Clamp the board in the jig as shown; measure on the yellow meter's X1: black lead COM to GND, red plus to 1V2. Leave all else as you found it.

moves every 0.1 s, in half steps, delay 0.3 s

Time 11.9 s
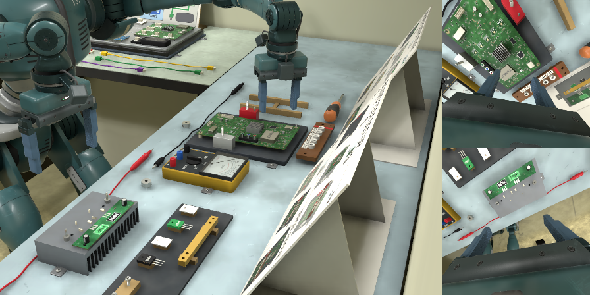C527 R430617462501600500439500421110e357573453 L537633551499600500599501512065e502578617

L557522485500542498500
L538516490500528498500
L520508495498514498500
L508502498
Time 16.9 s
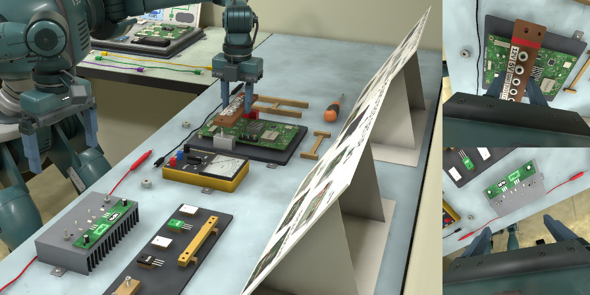C527 R431617462501600500439501421110e357573453 L508637560500600500593500463045e501579634

L502510500
L502510500
L500510500
L500510500
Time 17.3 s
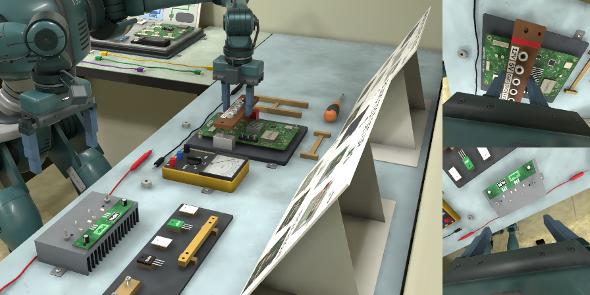C527 R430617462501600500439500421110e357573453 L509639560500600500593500463045e501580634

L500510500
L500510500
L500510500
L500508500
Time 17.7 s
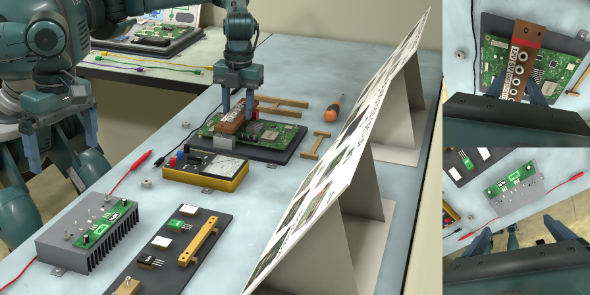C527 R430617462501600500439501421110e357573453 L509641560500600500593500463045e501581634

L500508500
L500510500
L500510500
L500508500
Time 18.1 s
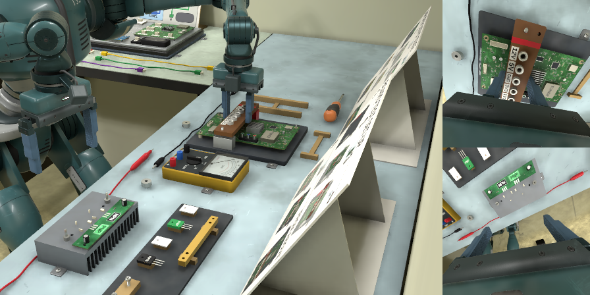C527 R430617462501600500439501421110e357573453 L509643560500600500593500463045e501581634

L500510500
L500500500
hold
hold
hold
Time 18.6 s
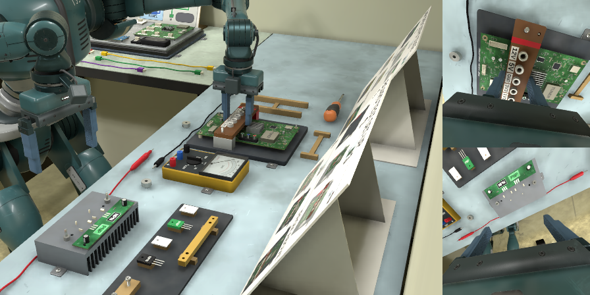C527 R430617462501600500439501421110e357573453 L509644560500600500593500463045e501582634

hold
hold
L500500500500500500511
hold
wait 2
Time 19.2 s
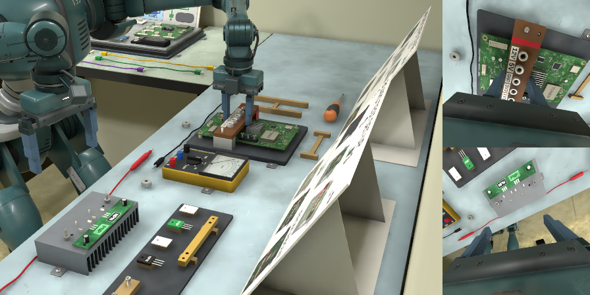C527 R430617462501600500439501421110e357573453 L509644560500600500593500463047e501582634

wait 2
L500480500
L500456500500498500500
L492436502500482500500
L482430507500464500500
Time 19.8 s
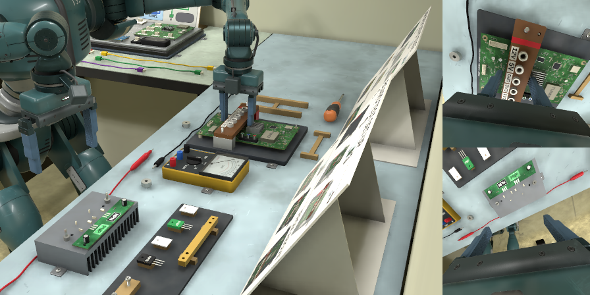C527 R430617462501600500439501421110e357573453 L509644560500600500593500463056e501581634

L469430515500444500500
L455436522500432500500e491468520
L443454527500426500500e489470527
L435474531502424500500
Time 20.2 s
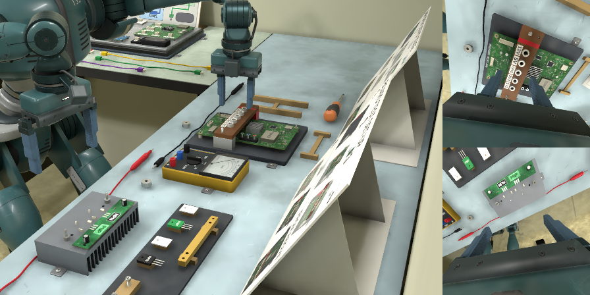C527 R430617462501600500439501421110e357573453 L506630561500600500598500482056e500576636

L433500533502424502500
L433522531500426502500
L435550529500426502500
L441572527500426502500
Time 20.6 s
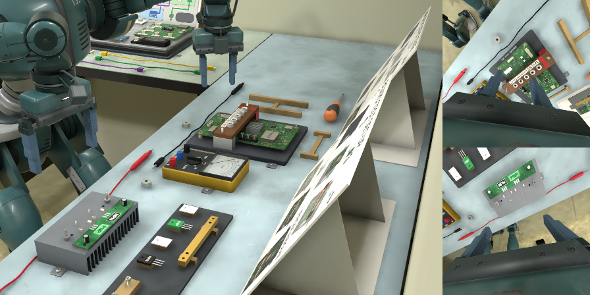C527 R430617462501600500439501421110e357573453 L493622567501600500593499536056e498572642

L455584520500432500500
L469584513500444500500e504524504
L480568509500460502500e502516498
L490544504498476502500e500514498
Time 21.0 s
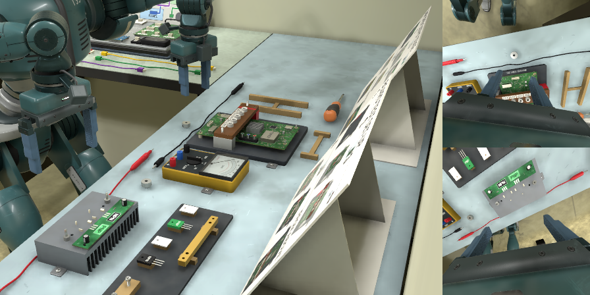C527 R430617462501600500439501421110e357573453 L480634573500600500561500580056e498577645

L498520500498488500500e500510500
L500506500500496500500
hold
hold
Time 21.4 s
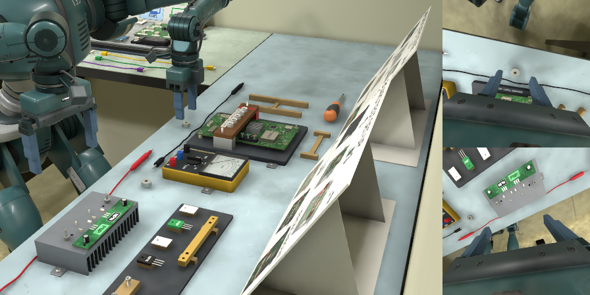C527 R430617462501600500439501421110e357573453 L477647574500600500538500593056e498580645

hold
L500502500500500500476
L500506498
L498510498
L498512498
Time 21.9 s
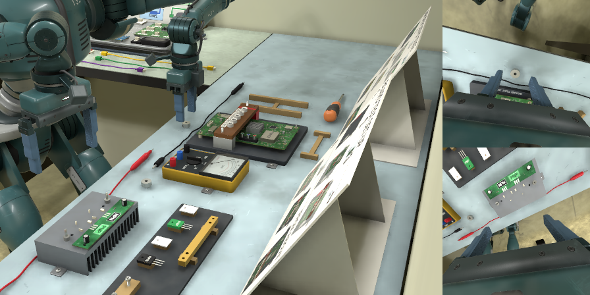C527 R430617462501600500439501421110e357573453 L477647574500600500537500593056e498580645

L500512500
L500512500
L500512498
L500510498
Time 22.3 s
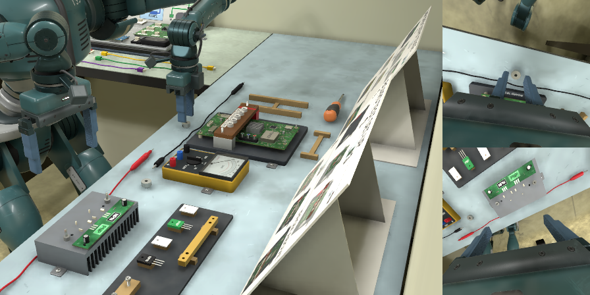C527 R430617462501600500439501421110e357573453 L476649574500600500537500593032e499581644

L500510500
L500512500
L500512500
L500510500
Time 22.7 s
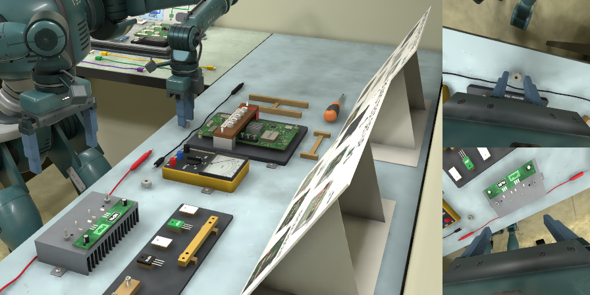C527 R430617462501600500439501421110e357573453 L476652574500600500537500593032e499582644

L500510500
L500512500
L500512500
L500500500
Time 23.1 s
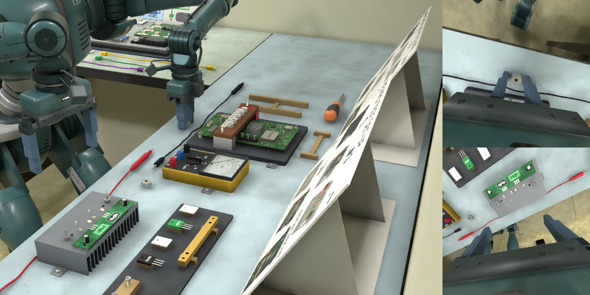C527 R430617462501600500439501421110e357573453 L476654574500600500537500593032e499583643

hold
hold
hold
hold
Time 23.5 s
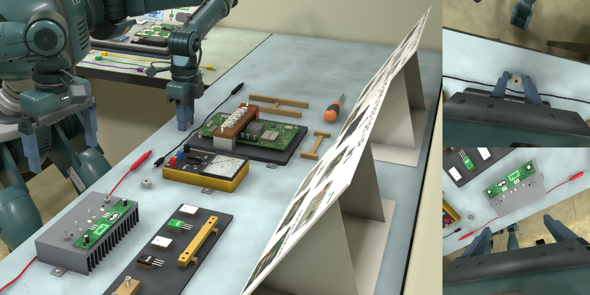C527 R431617462501600500439500421110e357573453 L477654574500600500537500593032e499584643

hold
L500500500500500500468
hold
hold
L500500500
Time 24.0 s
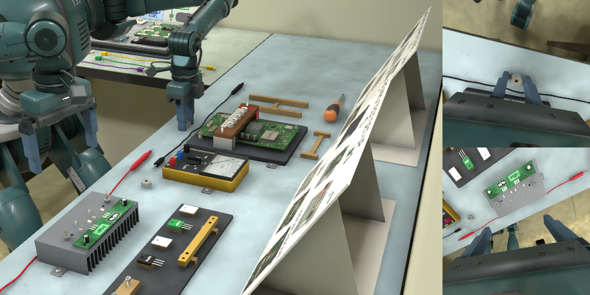C527 R430617462501600500439501421110e357573453 L476654574500600500537500593028e499584643

hold
hold
L500492500
L500476500
L502458498500494500500
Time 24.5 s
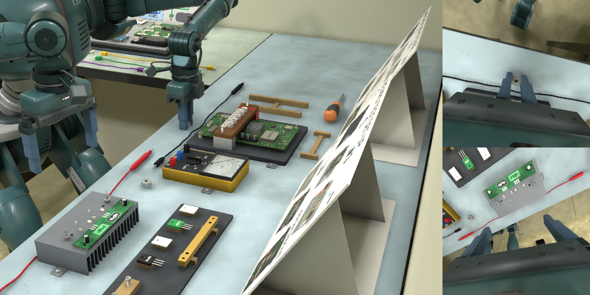C527 R430617462501600500439501421110e357573453 L476654574500600500537500593019e499584643

L509448488500478500500
L521444473500458500500
L538440448500438500500
L551440428500426500500e509466442
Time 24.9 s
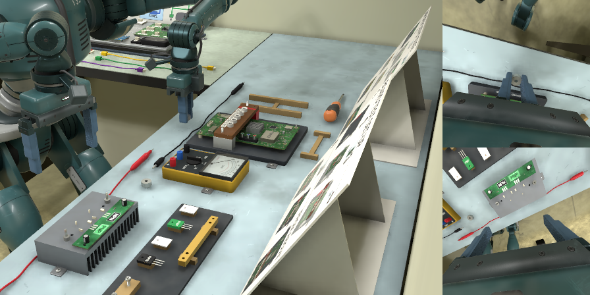C527 R430617462501600500439500421110e357573453 L477646573500600500530500595019e499581644

L558448415500422500500e509466428
L562460411500422500500e507476424
L562476413500420500500e503482424
L553494426498422498500
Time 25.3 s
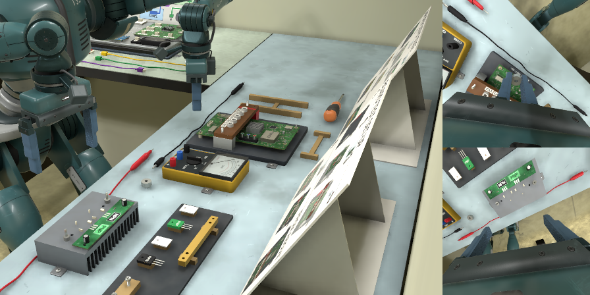C527 R430617462501600500439500421110e357573453 L487634559500600500479500598019e500574632

L538512446498434498500
L523524469500452498500
L511530487500474498500
L504526496
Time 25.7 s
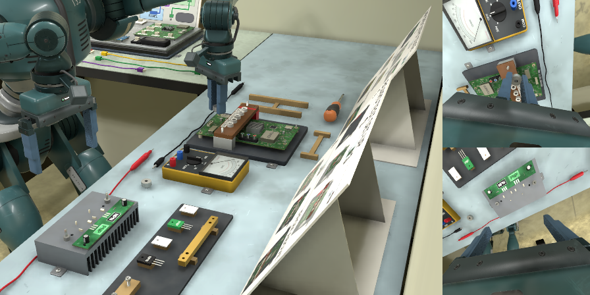C527 R430617462501600500439500421110e357574453 L498632543500600500430500571019e501572618

hold
L498504500500500500500
hold
hold
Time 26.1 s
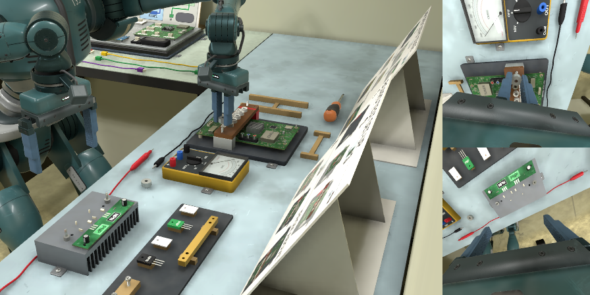C527 R431617462501600500439500421110e357574453 L500636541501600500422501563019e501574616

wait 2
L500504498
L500508498
L500510498
L500510498
L500510500
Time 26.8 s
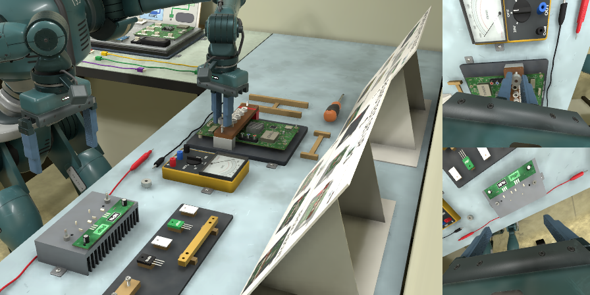C527 R430617462501600500439501421110e357574453 L500637541501600500422500562019e501575615

L500512500
L500512500
L500510500
L500508500
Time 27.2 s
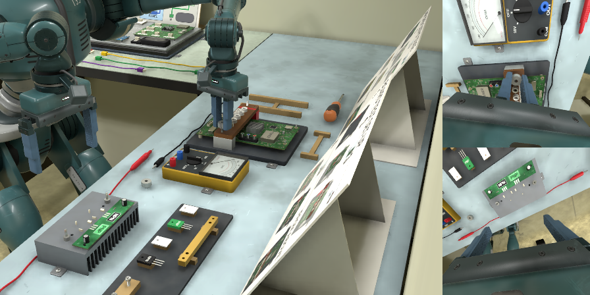C527 R430617462501600500439501421110e357574453 L500639541501600500422500562019e501576615

L500510500
L500500500
hold
hold
hold
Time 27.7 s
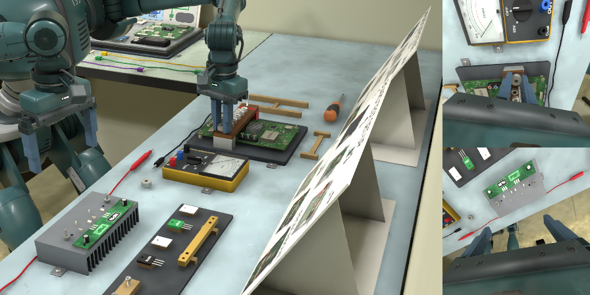C527 R430617462501600500439501421110e357574453 L500641541501600500422500562019e501576615

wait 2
L500500500500550500500
L500500500500600500500
L500500500500616500500e500504502
L500500500500618500500
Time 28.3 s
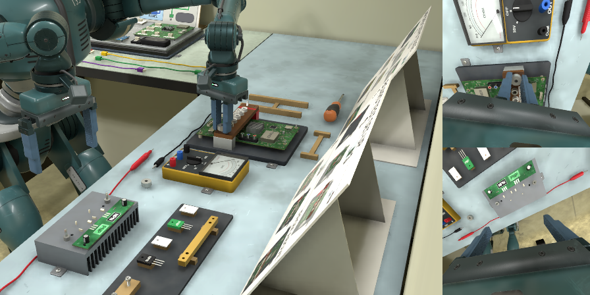C527 R430617462501600500439501421110e357574453 L500641541501600500425500566019e501577615

L500500500500618500500
L502500500500618500500e500502500
L502500500500620500500
L502502500500620500500
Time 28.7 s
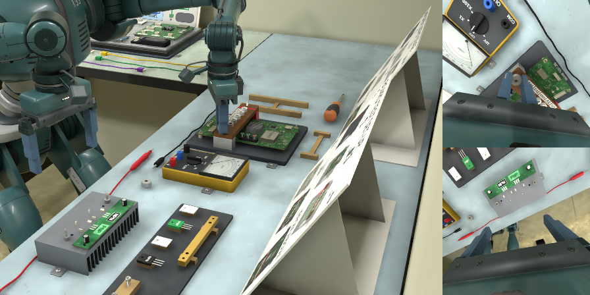C527 R430617462501600500439501421110e357574453 L500641541500600500502500600019e502579615

L502502500500618500500e502506500
L502502500500618500500
L502502500500620500500
L502502500500620500500e500504498
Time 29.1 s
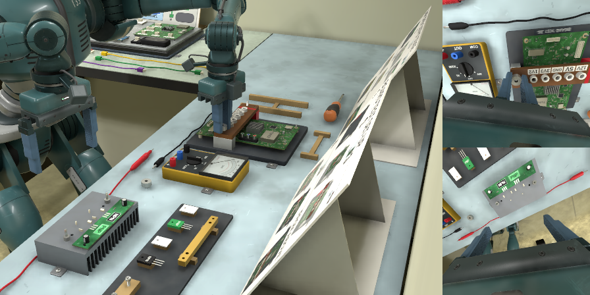C527 R430617462501600500439501421110e357573453 L500641541500600500579500561019e502580615

L502502500500618500500
L502502498500618500500
L502502498500618500500e500504500
L502502498500618500500
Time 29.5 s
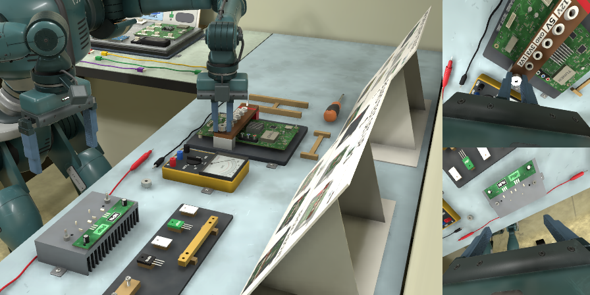C527 R430617462501600500439500421110e357573453 L500641541500600500597500477019e502581615

L502502498500620500500e500502500
L502502498500620500500
L502502498500618500500e500500500
L502502498500618500500
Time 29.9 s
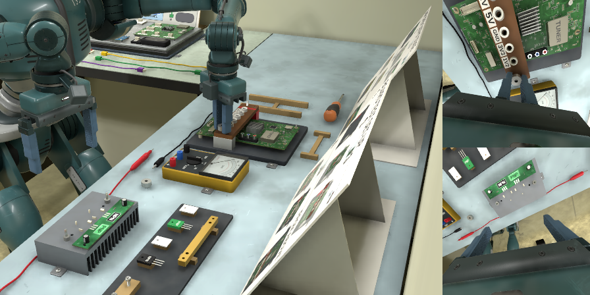C527 R430617462501600500439501421110e357573453 L500641541500600500544500410019e502582615

L502502498500620500500
L500502498498620500500e500502500
L500502498498618500500
L500502498500610500500
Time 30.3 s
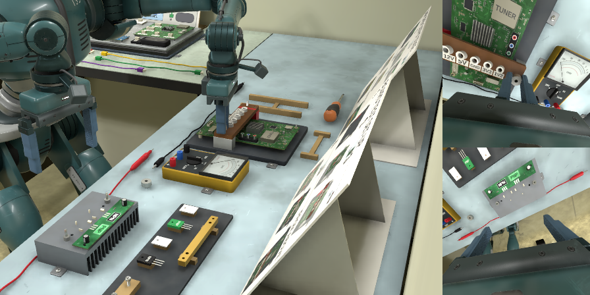C527 R430617462501600500439501421110e357573453 L500641541500600500458501409019e502582615

L500502498500570500500
L500502498498526500500
hold
hold
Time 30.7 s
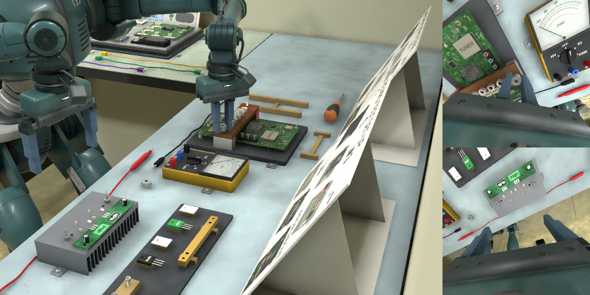C527 R430617462501600500439501421110e357574453 L500641541500600500405501469019e502583615

L502502498500474500510
L502502498500446500500e500494500
L500502500500416500500
L498498502500392500500
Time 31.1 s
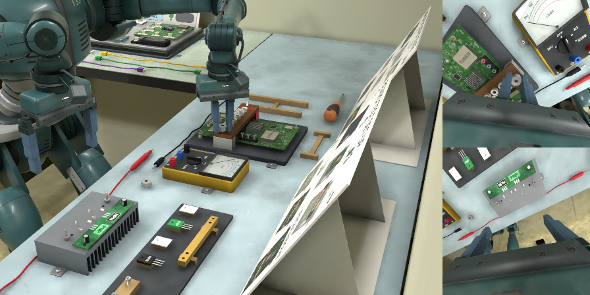C527 R430617462501600500439501421110e357574453 L500641541500600500404500472019e502583615

L500500502500382500500e500496502
L500500500500382500500
L500498500500382500500e498490500
L500500500500382500500
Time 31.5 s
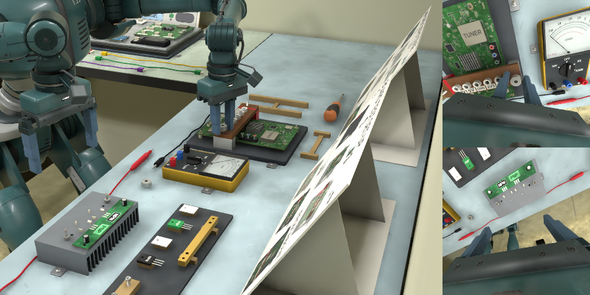C527 R430617462501600500439501421110e357573453 L500641541500600500443500418029e502582615

L500498500500380500500
L500496500500380500500
L500500502500382500500e500492498
L500500500500382500500
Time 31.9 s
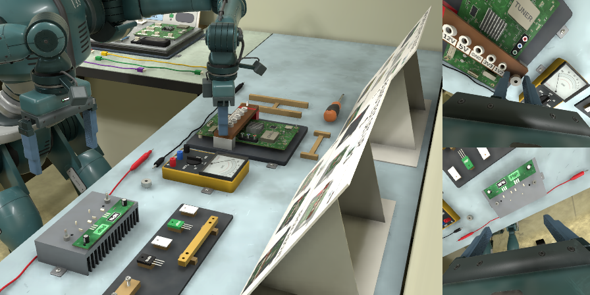C527 R430617462501600500439501421110e357574453 L500641541501600500527500404029e502581615

L498500500500382500500
L500500500500382500500e500498498
L500500500500382500500
L500500500500380502500e500494498
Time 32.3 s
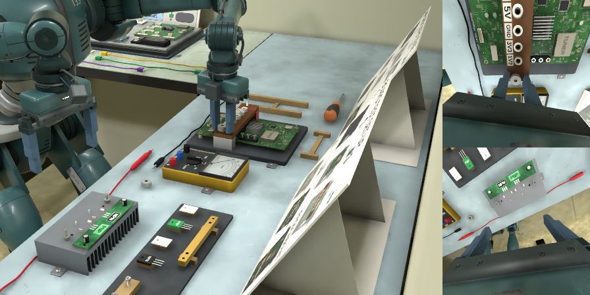C527 R430617462501600500439500421110e357574453 L500641541501600500592499461029e502581615

L500500500500380502500
L500498500500382500500
L500500500500382500500e498490500
L500500500500382500500
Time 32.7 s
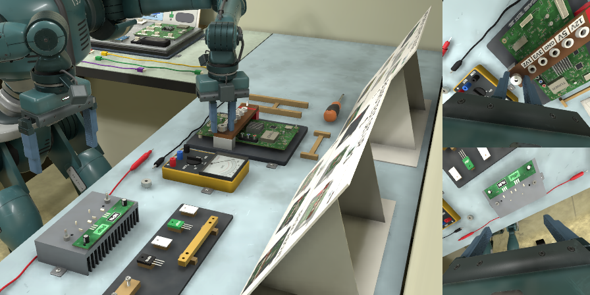C527 R431617462501600500439501421110e357573453 L500641541500600500588500547029e502579615

L500498500500382500500
L500498500500382500500
L500500500500380500500e500494500
L500500500500380500500
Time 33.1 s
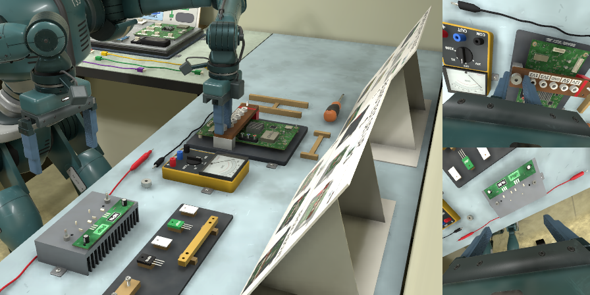C527 R430617462501600500439501421110e357574453 L500641541500600500520500598029e502578615

L500500500500382500500e498488500
L500500500500390500500
L500498498500430500500
hold
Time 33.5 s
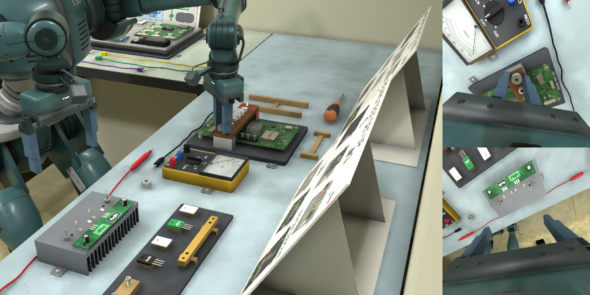C527 R430617462501600500439501421110e357574453 L500640541500600500436500577029e501577615

L500500500500496500500
hold
hold
L500500500500526500471
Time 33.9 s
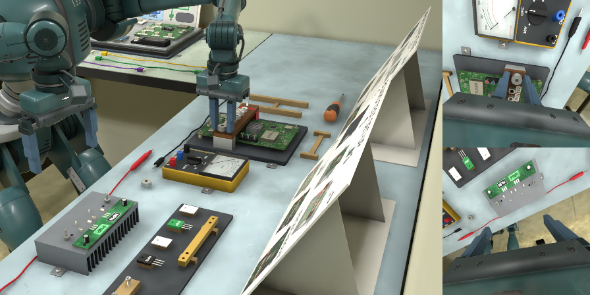C527 R430617462501600500439501421110e357574453 L500640541500600500410500544029e501576615

L500500500500556500500
L500502500500584500500e500500502
L502502500498606500500
L502502500500616500500
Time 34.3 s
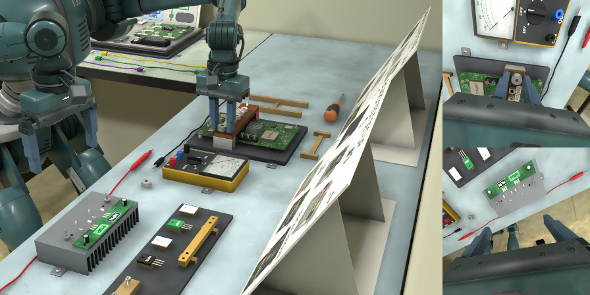C527 R430617462501600500439501421110e357574453 L500640541500600500417500555022e501577615

L502502500500618500500
L502502500500620500500e500502500
L502500500500620500500
L502500498498620500500
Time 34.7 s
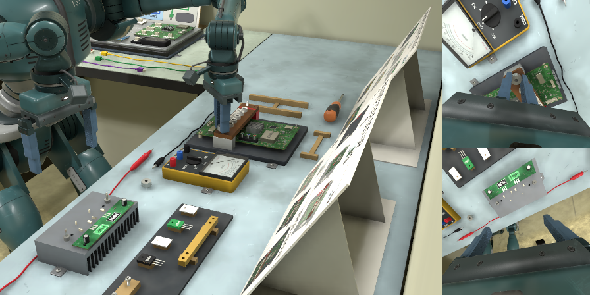C527 R430617462501600500439501421110e357574453 L500640541500600500480500598019e502578615

L502500498498618500500e502508500
L502502498500618500500
L502502498500618498500e500500500
L502502498498618500500
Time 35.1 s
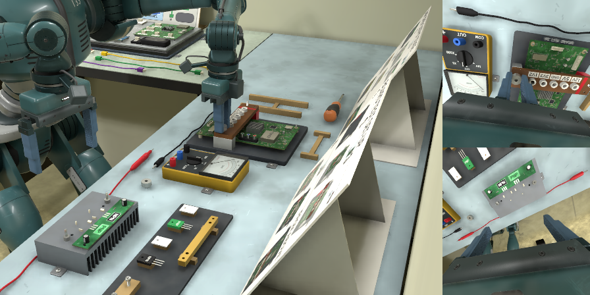C527 R430617462501600500439501421110e357573453 L500640541500600500564500577019e502579615

L502502498500620500500
L502500498500620500500e500502500
L502500498498618500500
L502500498498618500500
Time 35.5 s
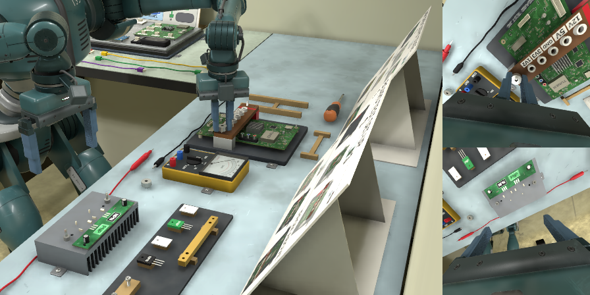C527 R430617462501600500439501421110e357573453 L500640541500600501600500499019e502580615

L502500498498618500500e500500500
L502500498498618498500
L502500498498620498500
L502500498500620500500e500500502
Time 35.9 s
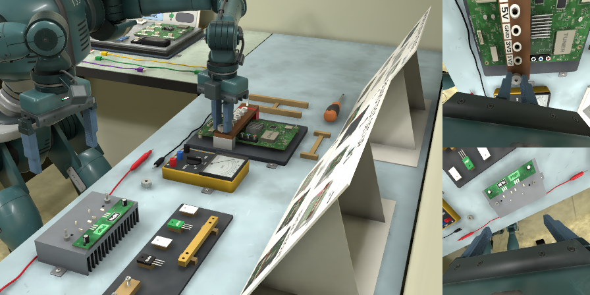C527 R430617462501600500439501421110e357574453 L500640541500600501562501422019e502581615

L502500498500618500500
L502500498498618500500
L502500498498618500500
L502500498498618500500e500498502
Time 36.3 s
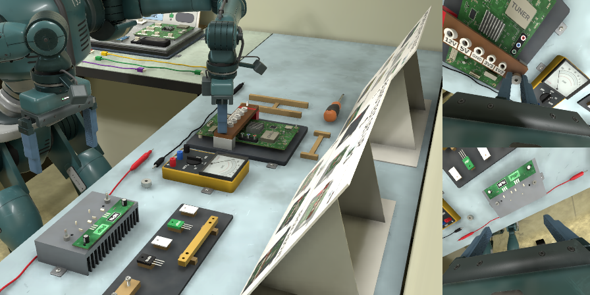C527 R430617462501600500439501421110e357574453 L500640541501600501478501402019e502581615

L502500498498610500500
L502500500498570500500
L502500500500526500500
L502500500500504500500
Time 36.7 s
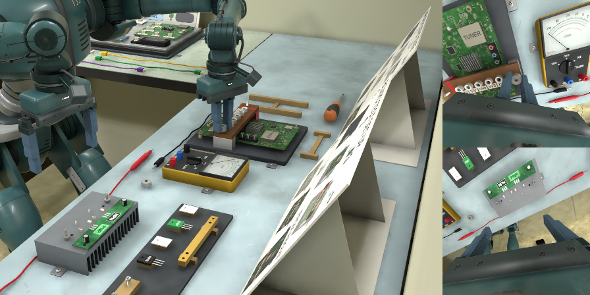C527 R430617462501600500439501421110e357573453 L500640541501600500411501454019e502582615

hold
L502500498500494500510
L502500498500474500509
L500500500500448500500
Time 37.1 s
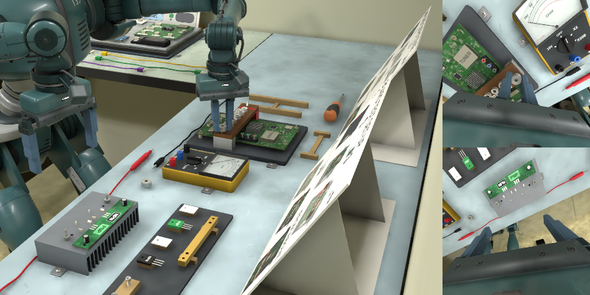C527 R430617462501600500439501421110e357573453 L500640541500600500403500474019e502582616

L498500502500416500500
L500500500500392500500e500496500
L500502500500384500500
L500500500500382500500e500494500
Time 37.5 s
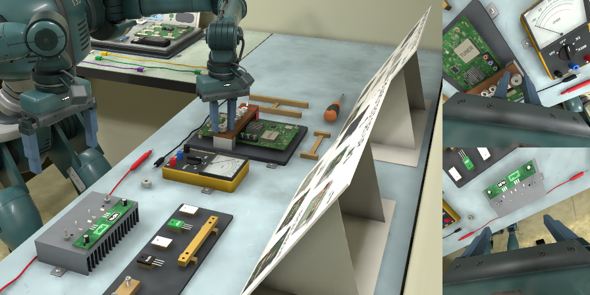C527 R430617462501600500439501421110e357573453 L500640541501600500414501449028e502583616

L500500500500382500500
L500500500500380500500e498490498
L500502500500380500500
L500498500500382500500
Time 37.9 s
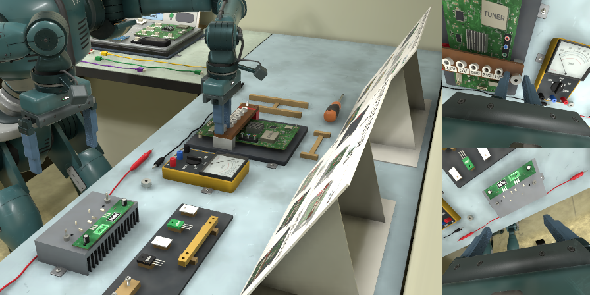C527 R431617462501600500439501421110e357573453 L500640541501600500484500401028e502582615

L500496500500382500500
L500502500500382500500e500492496
L500502500500382500500
L500500500500382500500
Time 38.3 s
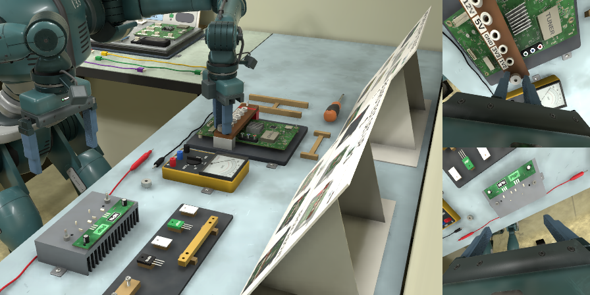C527 R430617462501600500439501421110e357574453 L500640541501600500566500425028e502581615

L500500500500380502500
L500500500500380502500e500496500
L500500500500382500500
L500500500500382500500e498488500
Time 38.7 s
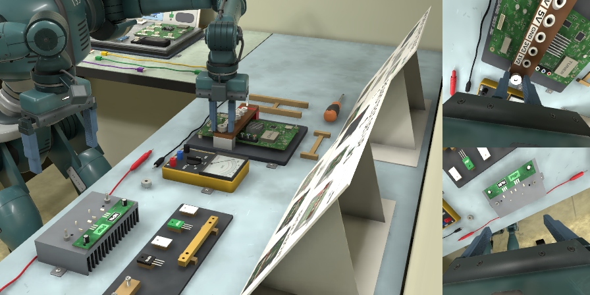C527 R430617462501600500439500421110e357574453 L500641541501600501600499504028e502580615

L498500500500382500500
L500498500500382500500
L500498500500382500500
L500502500500380500500e500494500
